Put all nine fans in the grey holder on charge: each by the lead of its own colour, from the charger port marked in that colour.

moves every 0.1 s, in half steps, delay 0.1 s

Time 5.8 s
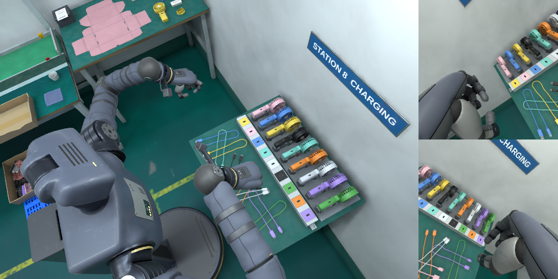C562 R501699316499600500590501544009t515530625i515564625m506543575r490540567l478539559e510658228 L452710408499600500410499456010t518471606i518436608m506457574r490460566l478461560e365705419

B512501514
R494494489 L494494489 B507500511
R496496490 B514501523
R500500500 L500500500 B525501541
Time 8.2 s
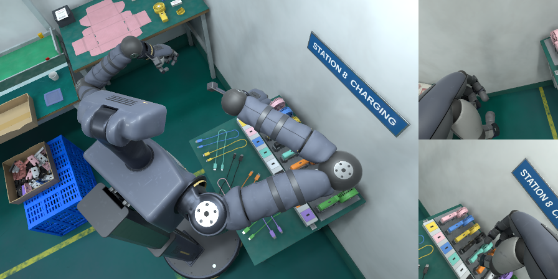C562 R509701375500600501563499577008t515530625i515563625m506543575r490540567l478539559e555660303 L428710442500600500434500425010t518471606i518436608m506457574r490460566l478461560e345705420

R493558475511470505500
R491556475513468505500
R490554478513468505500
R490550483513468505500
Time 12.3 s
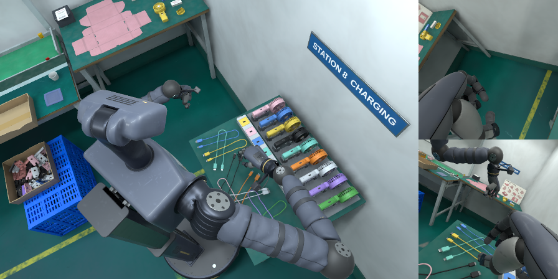C562 R497760354459588523453458578008t515530625i515563625m506543575r490540567l478539559e552697256 L438771434501599483492484402010t518471606i518436608m506457574r490460566l478461560e360742398

L513596408503468508500e533552401
L515582402506470507500e532544398
L516564400508474506500e530536398
L518548401509478504500e528526401
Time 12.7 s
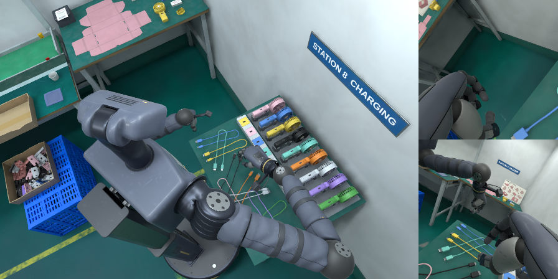C562 R497760354459588523453458578008t515530625i515563625m506543575r490540567l478539559e552697256 L441791414499599486515486402010t518471606i518436608m506457574r490460566l478461560e367754377

L519532404510480502500e527516405
L518520410511480500500e526508411
L518510421512484498500e523504419
L518502432510486498500e520500430
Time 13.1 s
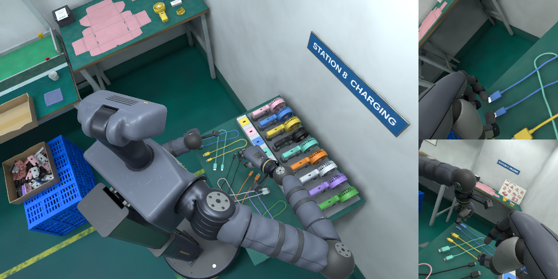C562 R497760354459588523453458578008t515530625i515563625m506543575r490540567l478539559e552697256 L445797393500600494530494405010t518471606i518436608m506457574r490460566l478461560e373758356

L515494443508488497500e519496443
L512492455507490499500e515496454
L509494467505494498500e512496466
L507496479503496499500e507496479
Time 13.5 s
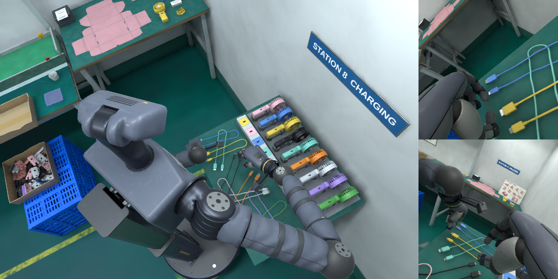C562 R497760354459588523453458578008t515530625i515563625m506543575r490540567l478539559e552697256 L448796382502600500538499408010t518471606i518436608m506457574r490460566l478461560e378757343

L504498491e505498489
hold
hold
hold
L508518508503504497500t500502500i500498500
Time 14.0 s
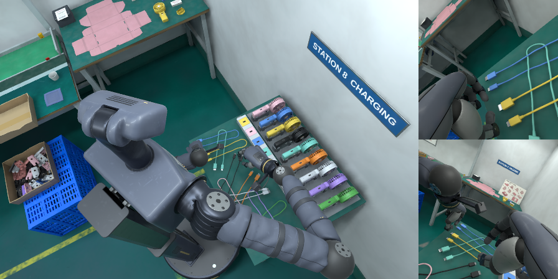C562 R497760354459588523453458578008t515530625i515563625m506543575r490540567l478539559e552697256 L449796380503600501539500408010t518471606i518436608m506457574r490460566l478461560e379757339

L514536512504508495500
L514542512502506496500
L512536512
L508528508501502498500
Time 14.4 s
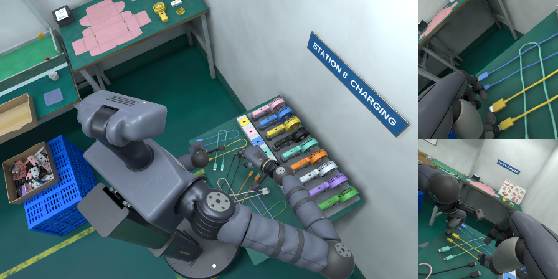C562 R497760354459588523453458578008t515530625i515563625m506543575r490540567l478539559e552697256 L451802382505600502536501407012t518473606i518434608m506457574r490460566l478461560e379757341

L504520502
L500510500
hold
hold
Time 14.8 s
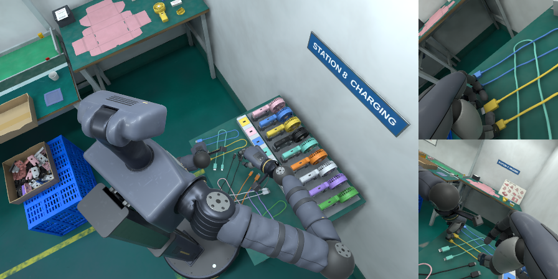C562 R497760354459588523453458578008t515530625i515563625m506543575r490540567l478539559e552697256 L453806383506600503535500406012t518472605i518434608m506457574r490460566l478461560e379757342

hold
hold
Lt500496501i500505500
hold
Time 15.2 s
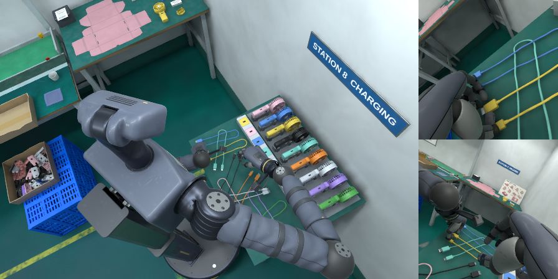C562 R497760354459588523453458578008t515530625i515563625m506543575r490540567l478539559e552697256 L453806383506600502535500406012t518472605i518434608m506457574r490460566l478461560e379758342

Li501505500
Lt500498501i501505500
Lt500498501i501505500
Lt500502500i500501499
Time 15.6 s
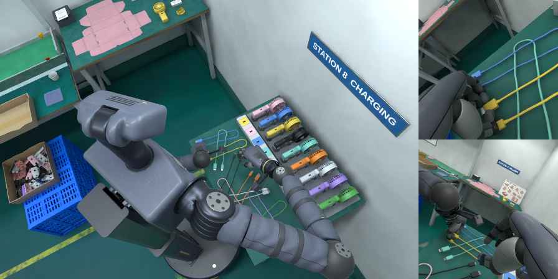C562 R497760354459588523453458578008t515530625i515563625m506543575r490540567l478539559e552697256 L453806383506600502535500406005t518468606i518440608m506457574r490460566l478461560e379758342

Lt500500499i500502498m500500499r500500499l500500499
Lt500498499i500503498m500500497r500500497l501500497
Lt500497500i500504499
Li501505498m500500497r500500497l501500497
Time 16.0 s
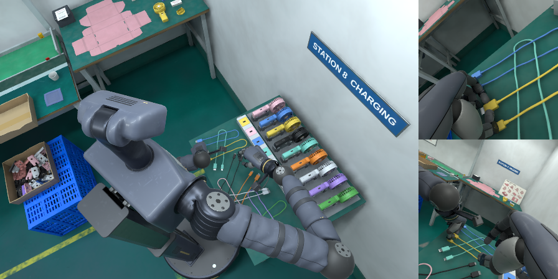C562 R497760354459588523453458578008t515530625i515563625m506543575r490540567l478539559e552697256 L453806383506600503535500406005t518468605i518441608m506456573r490460565l479461558e379758342

Lt500497499i501506497m500500497r500500497
Lt500496498i501507497m500500497r500500497l500500498
Lm500500497r500500497l500500498
hold
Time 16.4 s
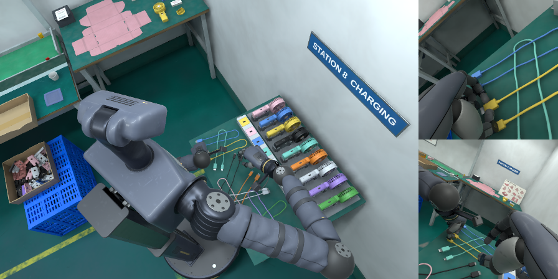C562 R497760354459588523453458578008t515530625i515563625m506543575r490540567l478539559e552697256 L453806383506600503535500406004t518467606i518440608m506456569r490460561l479461555e379758342

L500504500m500500497r500499497l500499498
L500494504
L502484510t500496498m500500497l500499498
L506482518m500499498r500499499
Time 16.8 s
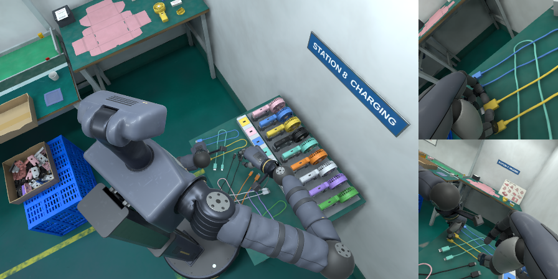C562 R497760354459588523453458578008t515530625i515563625m506543575r490540567l478539559e552697256 L453805384506600503535501406004t518467606i518440609m507456565r490459558l478460552e379758342

L508486523
L508496527e509504521
L508504527501500498500m500499499r499499499l500499499e508504523
L506512522
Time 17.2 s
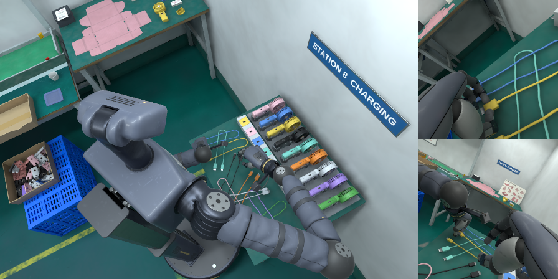C562 R497760354459588523453458578008t515530625i515563625m506543575r490540567l478539559e552697256 L455803389506600503535501406004t518467606i518440609m506455563r490459557l478459551e381758345

L505518515
L501514507
hold
Lt500495497i501508496r500499499
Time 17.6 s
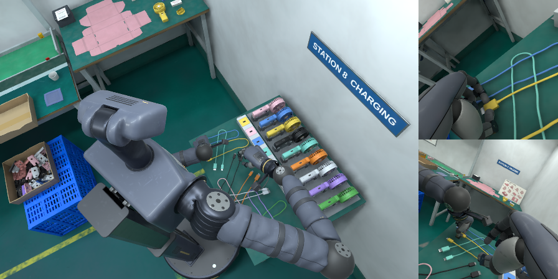C562 R497760354459588523453458578008t515530625i515563625m506543575r490540567l478539559e552697256 L455806392506600503535501406005t518467606i518440609m506455563r490458556l478458551e382759347

hold
Lt500494498r500499500
Lt500497498i501505497m500501502r500501502l500501501
Lt500501499i500499498m500501506r500501504l501502505
Lt499505501i499494499m500502508r500502508
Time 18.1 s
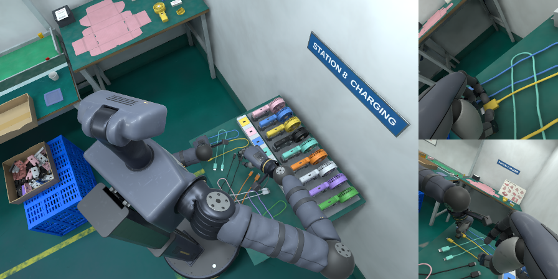C562 R497760354459588523453458578008t515530625i515563625m506543575r490540567l478539559e552697256 L455806391506600503535501406004t518467606i518440608m506455564r490458557l478459551e382759347

Lt499506502i499493500m500499507r500501505l501501507
Lt499505501m500500506
Lt500501499r500500502
Lt500500499
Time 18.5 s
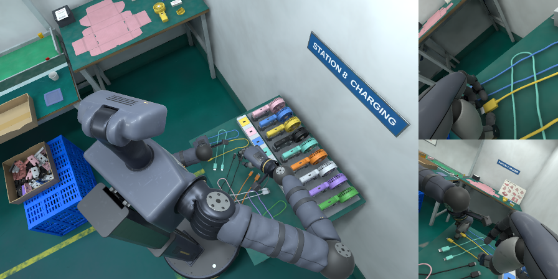C562 R497760354459588523453458578008t515530625i515563625m506543575r490540567l478539559e552697256 L455806391506600503535501406014t517473607i517433608m507456573r490459563l479461559e382759347

Lr500500502
hold
Lr500501501
L500504500
L500508500
L500508500
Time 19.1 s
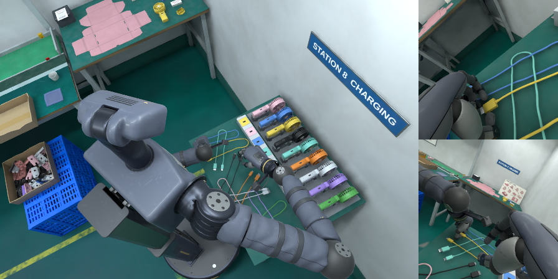C562 R497760354459588523453458578008t515530625i515563625m506543575r490540567l478539559e552697256 L455807391506600503535501406013t517473606i517433607m507456574r490460566l479461559e382759347

hold
Li500500501
hold
Lt500497500i500502501
Lt500495500i500504501
L501508498
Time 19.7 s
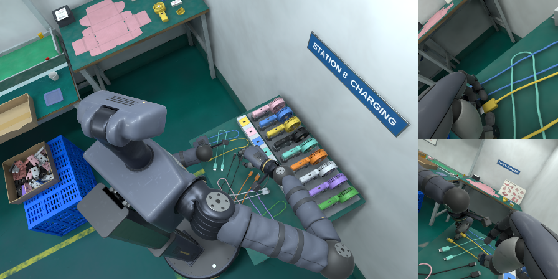C562 R497760354459588523453458578008t515530625i515563625m506543575r490540567l478539559e552697256 L455807392506600504535501406012t517472606i517434607m507456574r490460566l479461559e382759347

Li500499500
hold
Lt501499500i500499501
Lt501502500i500500501
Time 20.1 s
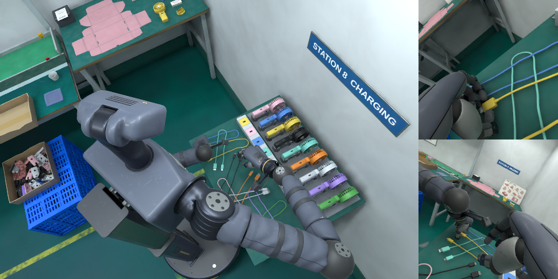C562 R497760354459588523453458578008t515530625i515563625m506543575r490540567l478539559e552697256 L455807392506600504535501406008t517468606i518434606m507456574r490460566l479461559e382759347

Lt500500499i500503500m500500498r500499499l500500499
Lt500497498i501505499m500500497r500500497l500500497
Lt500496498i501506499m500500497r500500497l501500497
Lm500500497r500500497
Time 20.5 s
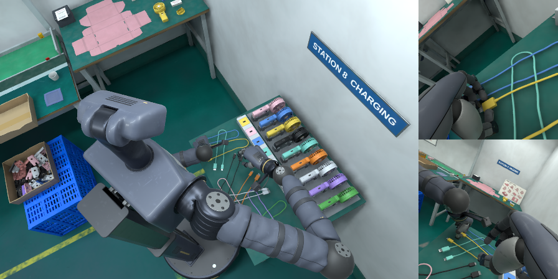C562 R497760354459588523453458578008t515530625i515563625m506543575r490540567l478539559e552697256 L455807392506600504535501406006t518466605i518435606m507456572r490460564l479461557e382759347

R500502506500496500500 L504500495t500499502i499497502m500500503r500500503l500500503
R498504525501488498500 L507484494t500503502i500499502
R497506544503480497500 L513466495500502496500t501498499i501505499m500500501r500500501l500500501
R495506554506476496500 L520456498501504483500t501491495i502512495m500500497r500500497l500500497
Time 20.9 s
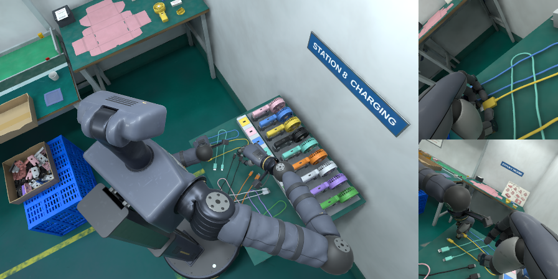C562 R497760358458588521448458574008t515530625i515563625m506543575r490540567l478539559e552699260 L456804391507600503535501406006t518466606i518434607m507456574r490460566l479461559e382759347

R493504553504472495500 L527456498500506470500t500502501i500500501m499500500r500500499l501500500e475498507
R493502549504472495500 L528464496498508464500t499501503i500502503m500500502r500500502l500500502e464498535
R495500548507472494500 L528472495498508462500t499502503i500501503e459498546
R496500546507472494500 L530476495498508462500i500504501m500500501e461496531
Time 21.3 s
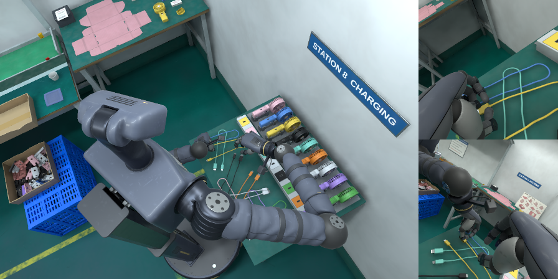C562 R495761369457589516433457560008t515530625i515563625m506543575r490540567l478539559e554704275 L463796390529596502530493405001t518464606i518440608m506456573r490460565l479461559e378759350

R495502543504472495500 L531478493498508462500t500497500i500505500e464492513
R496502542504472495500 L531482493500508463500t500497500i500505500e465492507
R496502540506472496500 L528484495501508461500i501506499
R496504542506472496500 L528484496499508461500t500497500
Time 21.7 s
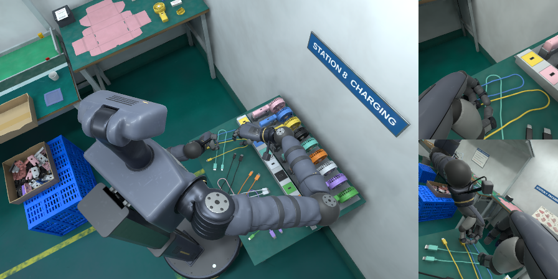C562 R494762378458590510420457542008t515530625i515563625m506543575r490540567l478539559e553707291 L471791389554584499521486403000t518461607i519446608m506457574r490460566l478461560e371757354

R493506543507474494500 L528486496498508462500t500496500
R493508543505474493500e481502572 L528488495500508463500t500498499i500502499
R492512540504474495500e478498573 L530486495500508463500t500498498i500503498m500500497r500500497l501500497
R489518537503476497500 L528486495498510462500
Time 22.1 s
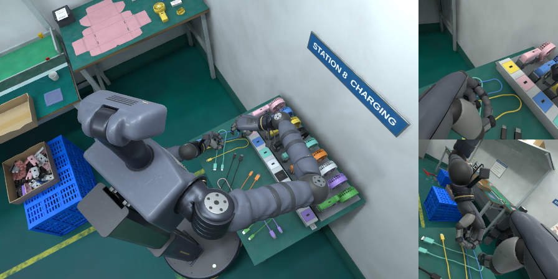C562 R493763387459591505412459523008t515530625i515563625m506543575r490540567l478539559e549709306 L478787388576565495510481402000t517459607i519448608m506457574r490460566l478461560e365755355

R487524531503480497500 L528488496498508462500i501503499m500500497r500500497
R484528522 L528484496499508465500m500500497r500499498l500500498
R486526512 L523484497502506470500r500499498l500499498
L512490496501504483500
